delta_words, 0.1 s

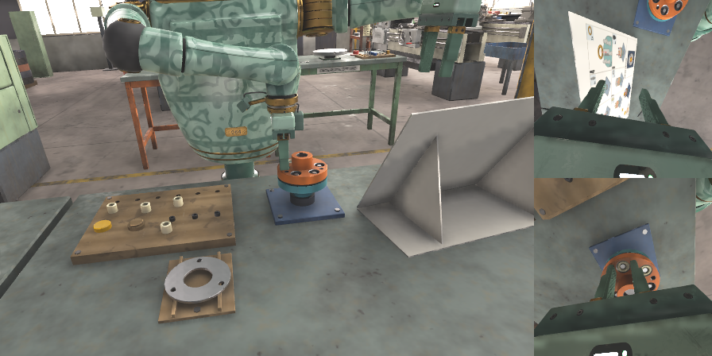R 23 311 741, 0 100 0, 0 0 100, 27. L 314 111 690, -9 100 -3, -12 2 99, 60. Base. Camera 408, -2 43 90, 100 5 0

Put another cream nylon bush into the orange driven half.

R left 10 up 22 cw 4
